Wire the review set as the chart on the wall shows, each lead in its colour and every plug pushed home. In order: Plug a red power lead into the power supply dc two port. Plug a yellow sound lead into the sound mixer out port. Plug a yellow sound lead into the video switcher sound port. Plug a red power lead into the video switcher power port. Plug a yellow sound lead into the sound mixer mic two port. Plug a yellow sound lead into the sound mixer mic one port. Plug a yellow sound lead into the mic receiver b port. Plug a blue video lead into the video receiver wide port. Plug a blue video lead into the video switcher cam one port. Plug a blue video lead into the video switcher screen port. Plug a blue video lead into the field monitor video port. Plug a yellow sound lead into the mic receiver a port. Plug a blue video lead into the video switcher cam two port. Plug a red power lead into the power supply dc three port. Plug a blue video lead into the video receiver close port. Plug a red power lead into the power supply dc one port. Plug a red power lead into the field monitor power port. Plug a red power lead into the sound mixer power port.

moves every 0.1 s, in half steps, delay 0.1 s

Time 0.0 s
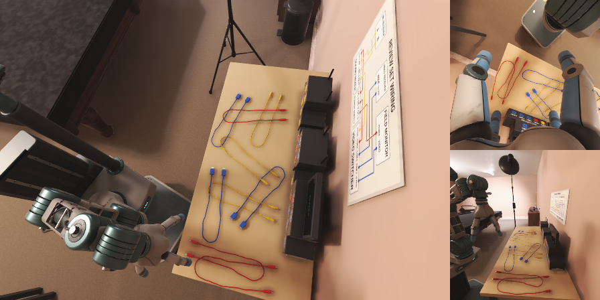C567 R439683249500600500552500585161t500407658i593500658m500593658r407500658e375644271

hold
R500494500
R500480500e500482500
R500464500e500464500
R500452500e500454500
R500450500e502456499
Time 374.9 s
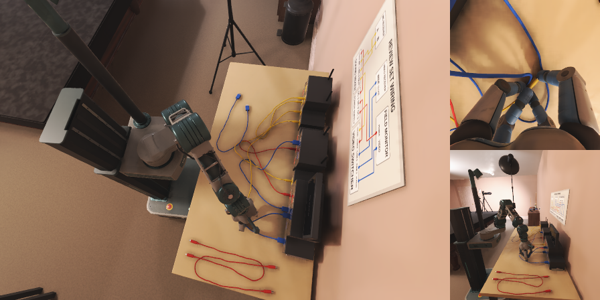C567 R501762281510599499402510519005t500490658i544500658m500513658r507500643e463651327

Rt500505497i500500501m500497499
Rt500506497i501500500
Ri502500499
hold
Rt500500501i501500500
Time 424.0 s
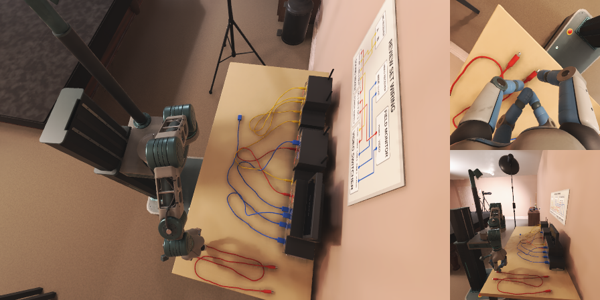C567 R449756249501600500528500596013t500484658i545500657m500516657r507500643e443657313

R501530502
R502520501
R498514499
R498510499
R498508501
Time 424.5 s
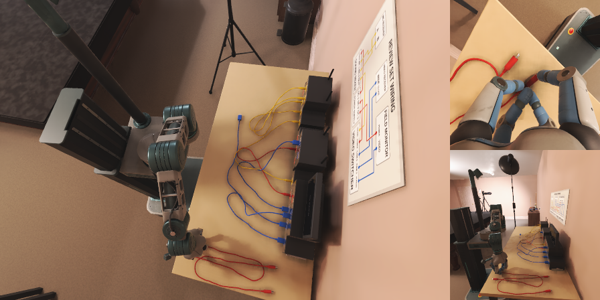C567 R449761249500600500529500596013t500484658i545500657m500516657r507500643e443659311

R498506501
hold
R500504500i500500501
hold
Rr499500500
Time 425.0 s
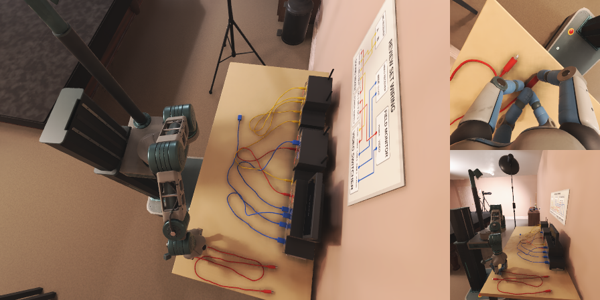C567 R448762249500600500529500596013t500484658i545500658m500516657r507500643e443660311

hold
Rt500506500m500496500
Ri499500500
Ri498500500m500495499r499500501
Rt500503499i498500499m500494498
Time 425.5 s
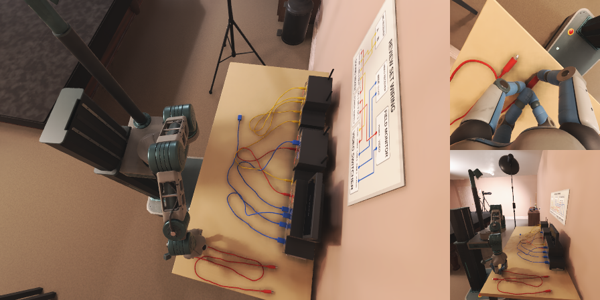C567 R448762249500600500529500596004t500489658i546500658m500512657r507500643e443660311

Rt500503499m500494498r499500502
Rt500504498i497500499m500493497r500500502
Rt500505497m500492496r500500501
Rt500506497r500500501
Rt500506497m500492496
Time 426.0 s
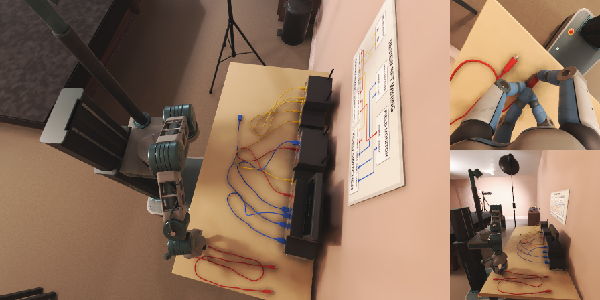C567 R448762249500600500529500596002t500490658i546500657m500511657r507500643e443660311

hold
hold
R500498500
R500490500
R500478500
R500466500t500501500i501500501
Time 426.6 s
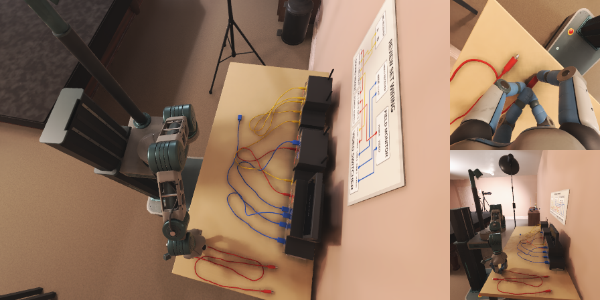C567 R448760249500600500529500596002t500490658i543500657m500511657r508500643e443659312

R500466500t500501499
R500474500t500502499m500492496
R500486500t500503498
Rt500505498
Rt500506497
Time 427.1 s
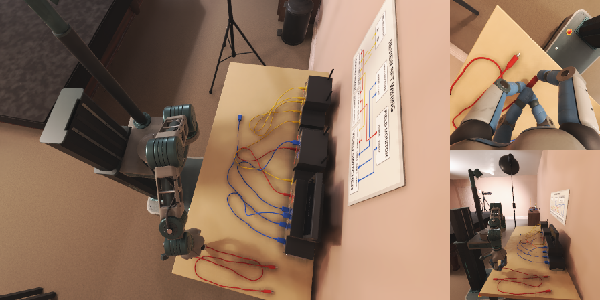C567 R448754249500600500529500596002t500489658i545500658m500510657r508500643e443656313

hold
Rt500501499i494500500m500493496
Rt500502499i495500501m500492496
Ri495500501
Rt500504499i494500500
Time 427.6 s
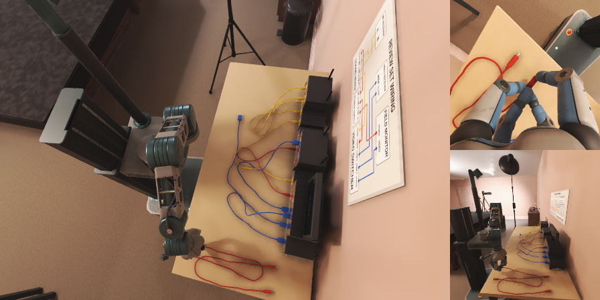C567 R448754249500600500529500596002t500489658i541500659m500510657r508500643e443656313

Rt500505498i493500499
Rt500506497i493500499
Rt500507497i493500499
hold
hold
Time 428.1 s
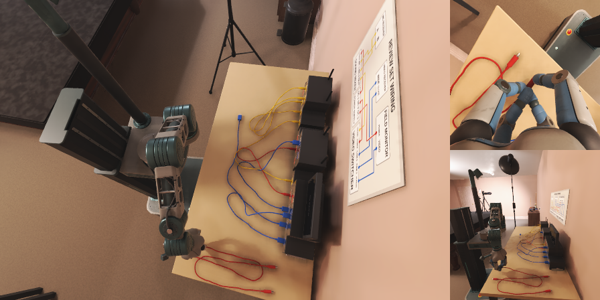C567 R448754249500600500529500596001t500490658i533500658m500510657r508500643e443656313

hold
hold
R504498507500508500500
R508496515500518500500
R515492527500530500500
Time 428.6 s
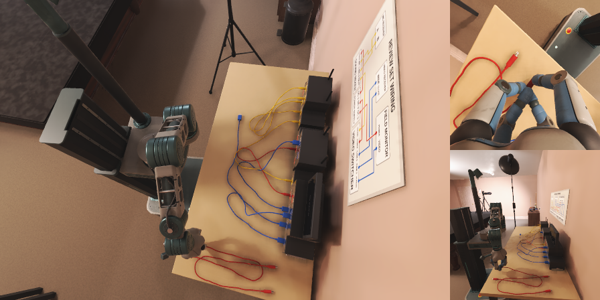C567 R449754251500600500535500594001t500490658i532500658m500510657r508500643e443655315

R520488539500542500500
R527484550500556500500
R531484557500564500500
R534484562502568501500
R536484563502568499500
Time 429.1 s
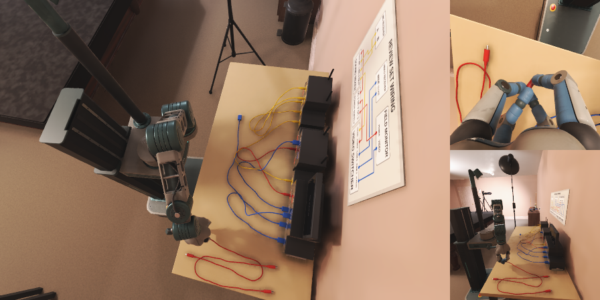C567 R456750264500600500576500565001t500490658i532500658m500510657r508500643e445649325

R538486561504568499500e501484546
R541490560505568497500
R545494561507570496500
R549496562509568496500
R551498561509568496500
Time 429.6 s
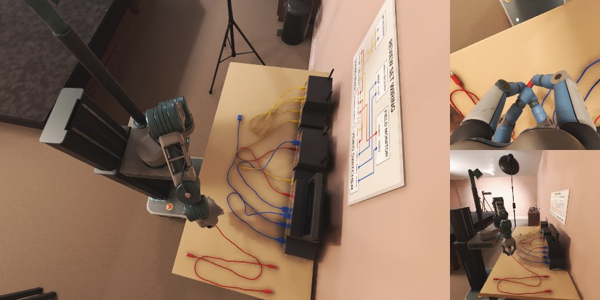C567 R468748280503600503600497508001t500490658i532500658m500510657r508500643e446644336

R553498561512568495500
R553498561514568496500
R554498559514568496500
R554500559512568495500
R557500556512566493500
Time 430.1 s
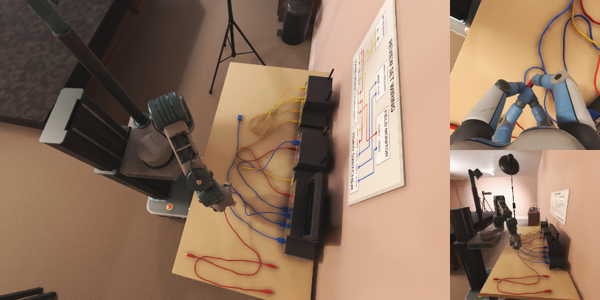C567 R482747297510599509586496448001t500490658i532500658m500510657r508500643e448641342

R561502549512564489500
R565502542511564484500
R568502537509562478500
R572504531508560471500
R575504528510558467500
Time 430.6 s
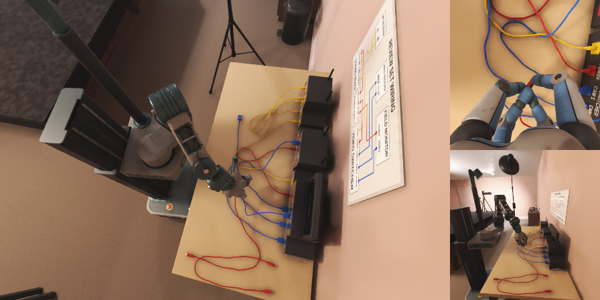C567 R500748308530595507543493410001t500490658i532500658m500510657r508500643e448639346

R578504527512556466500e500508508
R575504528513552468500e504510509
R569506528513546470500
R563508527510538474500
R559510528508528479500
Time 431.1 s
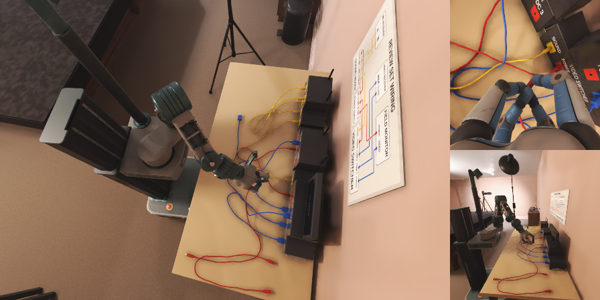C567 R519750315555584498499498400001t500491658i532500658m500510657r508500643e450641348

R552512530504520487500
R548512529499514489500
R545512530498512491500
R544512529498512493500
R539512530498510493500
